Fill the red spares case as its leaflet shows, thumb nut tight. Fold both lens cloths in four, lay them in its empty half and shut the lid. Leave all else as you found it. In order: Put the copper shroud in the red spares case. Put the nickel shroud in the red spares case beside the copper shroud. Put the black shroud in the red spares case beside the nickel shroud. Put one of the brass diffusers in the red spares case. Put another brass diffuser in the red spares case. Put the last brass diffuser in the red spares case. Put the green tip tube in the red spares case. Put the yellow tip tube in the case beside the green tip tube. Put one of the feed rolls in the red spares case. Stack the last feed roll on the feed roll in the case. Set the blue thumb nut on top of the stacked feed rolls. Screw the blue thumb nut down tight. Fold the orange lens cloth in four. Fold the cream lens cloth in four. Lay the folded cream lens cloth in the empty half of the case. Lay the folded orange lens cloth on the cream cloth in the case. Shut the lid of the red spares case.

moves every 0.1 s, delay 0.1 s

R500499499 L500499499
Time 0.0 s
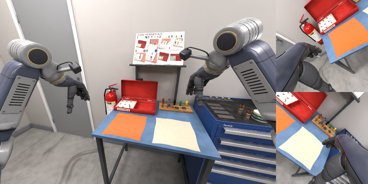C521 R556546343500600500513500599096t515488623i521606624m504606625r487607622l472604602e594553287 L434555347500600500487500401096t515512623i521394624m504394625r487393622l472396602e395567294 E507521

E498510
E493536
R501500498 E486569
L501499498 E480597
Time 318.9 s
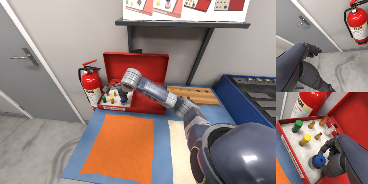C542 R476611352500600500457500590006t500533622i520564625m507545570r490542562l479541556e557598321 L379546297500600500541500409096t515512623i521394624m504394625r487393622l472396602e373558231 E476542

Rt516513497i499487496
Rt516503500i498497499
Rt517494501i497506500
Rt514493501i497506500
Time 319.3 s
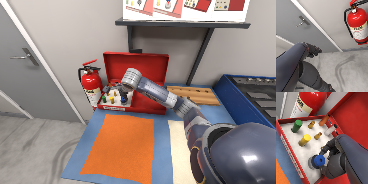C542 R477611352500600500457500590009t505531623i516565625m507545570r490542562l479541556e557598321 L379546297500600500541500409096t515512623i521394624m504394625r487393622l472396602e373558231 E476542

Rt507495501i500504500
Rt499498500i502502500
Rt496500500i503500500
Rt501500500i499500500
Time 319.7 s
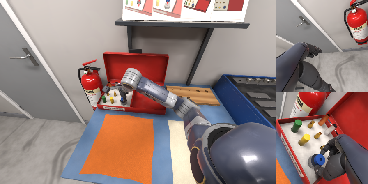C542 R476611352500600500457500590018t514525624i516571625m507545570r490542562l479541556e557598322 L379546297500600500541500409096t515512623i521394624m504394625r487393622l472396602e373558231 E476542

Rt502500500i499500500m500499501r500499501l500499501
Rt502499501i498499501m500499504r500500502l500499503
Rl500499503
Rt500503501i500497501m500499503r500498503
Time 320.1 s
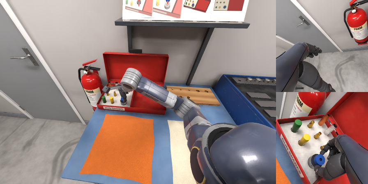C542 R476611352500600500457500591018t515524624i515571625m507544572r490542564l479540558e556598322 L379546297500600500541500409096t515512623i521394624m504394625r487393622l472396602e373558231 E476542

Rt500504500i500494500r500498502
Rt500505500i500494500
Rt500505500i500498500
Rt500505499i500494498
Rt501511497i502487496m500500497r500500498l500500498
Rt501516495i503481494r500500497l501500497
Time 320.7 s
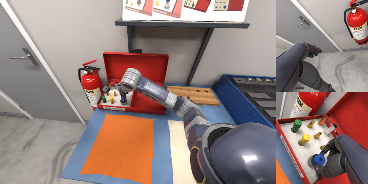C542 R476611352500600500457500591012t515528625i515567626m507543573r490540565l479539559e556598322 L379546297500600500541500409096t515512623i521394624m504394625r487393622l472396602e373558231 E476542

Rt501516495m500500497r500500497
Rt501517495m500500497r500500497l501501497
Rm500500497r500500497
Ri502482494m500500497r500500497l500500498
Rm500500497r500500497l500500498
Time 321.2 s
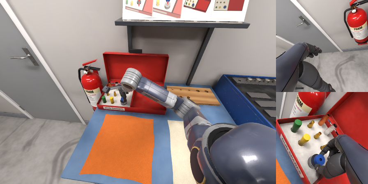C542 R476611352500600500458500591011t515529624i515566625m507544568r490540560l479540555e556598322 L379546297500600500541500409096t515512623i521394624m504394625r487393622l472396602e373558231 E476542

hold
Rm500500497r500501497l500501498
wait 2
Rm500501498r499501499l500501499
hold
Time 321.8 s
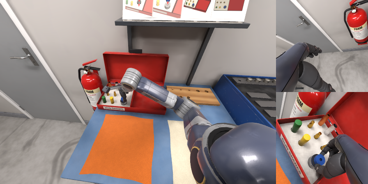C542 R476611352500600500458500591011t515529624i515566625m507545563r490542556l478542551e556598321 L379546297500600500541500409096t515512623i521394624m504394625r487393622l472396602e373558231 E476542

hold
Rr500502499l500500499
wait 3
Rt501514496i502487496m500500501r500500501l500500501
Rt500499500i500501500m500500502r500499502
Rt499495500i500505500m500500503l500499502
Rt494496500i505503500r500499502l501499502
Rt488500500i511499500m500500502r500500502
Rt485505500i515495500m500500502r500500502l501500502
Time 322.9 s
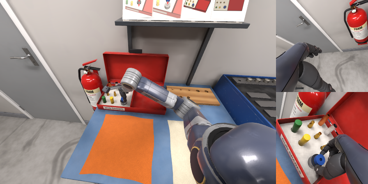C542 R476611352500600500457500591017t514525624i516570625m507545566r490542558l478541553e556598322 L379546297500600500541500409096t515512623i521394624m504394625r487393622l472396602e373558231 E476542

Rt487507500i512493500
Rt497510500i504491499m500500502r500500501
Rt507514499i496487497r500500501l500500501
Rt514518498i492483495
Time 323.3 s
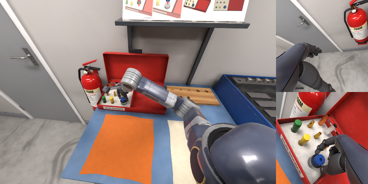C542 R476611352500600500457500591007t498531625i531562625m507544568r490542560l478541554e556598322 L379546297500600500541500409096t515512623i521394624m504394625r487393622l472396602e373558231 E476542

Rt515511499i492486496
Rt515511498i493487495m500500501
Ri493487494r500500501
Rt515512497i493486494
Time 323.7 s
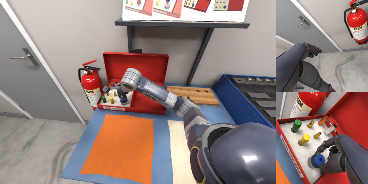C542 R476611352500600500457500590003t502534625i528561626m507544569r490542561l478541555e556598322 L379546297500600500541500409096t515512623i521394624m504394625r487393622l472396602e373558231 E476542

Rt516513496i493486494
Rt517514495i493486494
Ri494485494
Rt518515495i494485494l500500501
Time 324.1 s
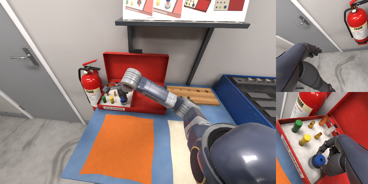C542 R476611352500600500457500590005t502533623i524562625m507544569r490542561l478541555e557598321 L379546297500600500541500409096t515512623i521394624m504394625r487393622l472396602e373558231 E476542

hold
Rt514496501i494503500
Rt514494501i496505500
Rt513494501i497506500
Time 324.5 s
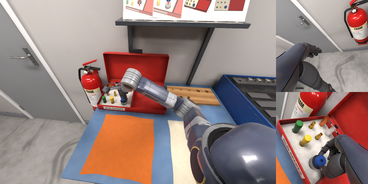C542 R476611352500600500456500590012t506528624i517566626m507544569r490542562l478541556e557598321 L379546297500600500541500409096t515512623i521394624m504394625r487393622l472396602e373558231 E476542

Rt502498500i502503499
Rt492500500i509500500
Rt486504500i514496500
Rt486507500i514493500
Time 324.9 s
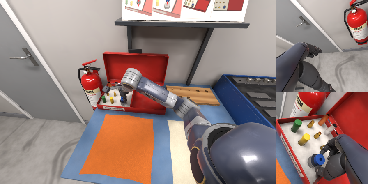C542 R476611352500600500457500590018t512525624i519570625m507544569r490542562l478541556e556598322 L379546297500600500541500409096t515512623i521394624m504394625r487393622l472396602e373558231 E476542

Rt492509500i507492499
Rt502512500i498489498
Rt511516499i492484496
Rt513516498i491483495
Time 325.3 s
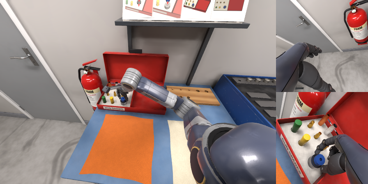C542 R476611352500600500457500591004t499534624i531561625m507544569r490542562l478541556e556598322 L379546297500600500541500409096t515512623i521394624m504394625r487393622l472396602e373558231 E476542

Rt515511499i493487496
Rt515511498
Rt516512497i494487494
R501500499t516513496i493486494
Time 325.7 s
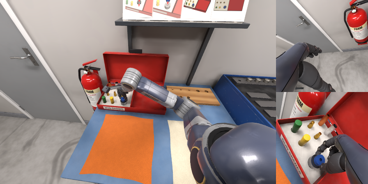C542 R476611352500600500457500590003t502534625i528561626m507544569r490542562l478541556e556598322 L379546297500600500541500409096t515512623i521394624m504394625r487393622l472396602e373558231 E476542

Rt517513496i493486494
Rt517514495i493485494
Rt518515495i494485494
hold
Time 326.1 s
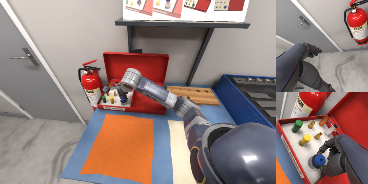C542 R476611352500600500457500590005t501533623i523562625m507544569r490542562l478541556e557598321 L379546297500600500541500409096t515512623i521394624m504394625r487393622l472396602e373558231 E476542

Rt519517495i497484494
Rt515511498i498489496
Rt514500501i497499499
Rt514493502i497506500
Ri497506500
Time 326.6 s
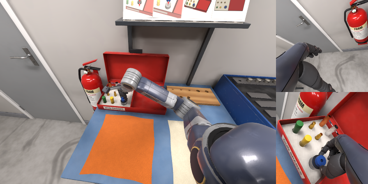C542 R476611352500600500456500590009t502530623i518565625m507544569r490542562l478541556e557598321 L379546297500600500541500409096t515512623i521394624m504394625r487393622l472396602e373558231 E476542

hold
hold
hold
hold
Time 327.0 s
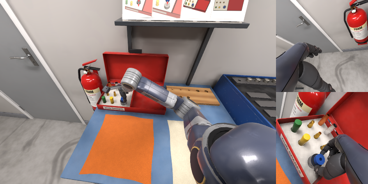C542 R476611352500600500457500590018t515524625i515571625m507544569r490542562l478541556e556598322 L379546297500600500541500409096t515512623i521394624m504394625r487393622l472396602e373558231 E476542

Rm500500502r500499501l500500501
Rt500499500m499499504r500498504l500500502
hold
Rt500494500i500505500m500500503r500499503
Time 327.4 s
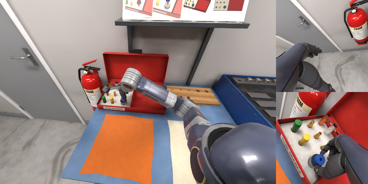C542 R476611352500600500457500591018t515524625i515571625m506544572r490541564l478541557e556598322 L379546297500600500541500409096t515512623i521394624m504394625r487393622l472396602e373558231 E476542

Rl501499501
Ri500503500m500500501l501498502
hold
hold
hold
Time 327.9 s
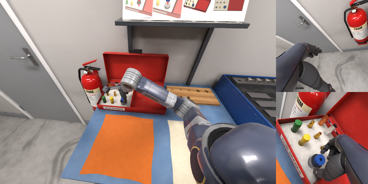C542 R476611352500600500457500591026t515518625i515575625m506544574r490540566l479539560e556598322 L379546297500600500541500409096t515512623i521394624m504394625r487393622l472396602e373558231 E476542

R501491499
R501482499
R501478499
R502479498
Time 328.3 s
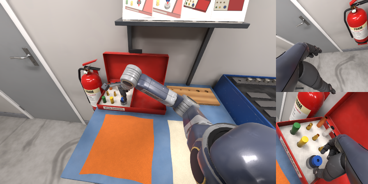C542 R476606352500600500457500590026t515518625i515575625m506544574r490540566l479539560e555596323 L379546297500600500541500409096t515512623i521394624m504394625r487393622l472396602e373558231 E476542

R509482490e503489504
R517484480e510492501
R521485476500501500500e517488501
R521485475e522480502
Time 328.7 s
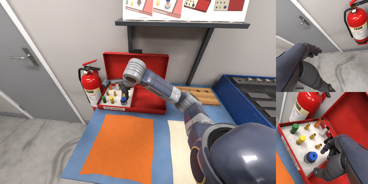C542 R481599346500600501458500591026t515518625i515575625m506544574r490540566l479539560e557592324 L379546297500600500541500409096t515512623i521394624m504394625r487393622l472396602e373558231 E476542

R521486476e525473502
R520486476499501500500e525470501
R520485476e525469499
R519486477e523471497
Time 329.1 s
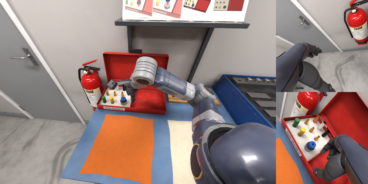C542 R490593336500600500459500591026t515518625i515575625m506544574r490540566l479539560e567581325 L379546297500600500541500409096t515512623i521394624m504394625r487393622l472396602e373558231 E476542

R513491485e515482497
Re505494499
hold
hold
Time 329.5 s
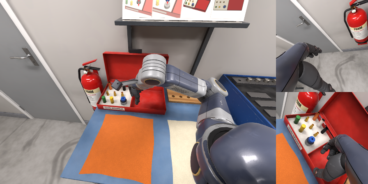C542 R494589331500600500459500591026t515518625i515575625m506544574r490540566l479539560e573572324 L378546297500600500541500409096t515512623i521394624m504394625r487393622l472396602e373557232 E476542

hold
hold
B498502497
B493506487
